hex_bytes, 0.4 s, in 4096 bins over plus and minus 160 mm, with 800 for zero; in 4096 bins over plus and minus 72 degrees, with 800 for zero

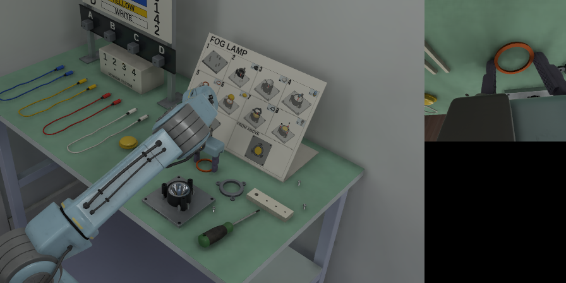R 8 994 1231, 0 100 0, 78 -1 -62, 55. Base. Camera 1807, 3 60 80, 100 -5 0

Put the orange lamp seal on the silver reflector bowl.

7508316C77FF8008075E7800800800
